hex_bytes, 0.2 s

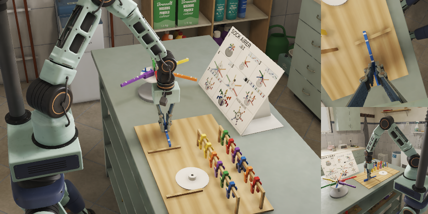R 22 1078 1483, 0 100 0, -99 0 -16, 7. Base. Camera 1980, 0 55 83, 100 0 0

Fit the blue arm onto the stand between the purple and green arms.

79B803597800800800FFB800800800
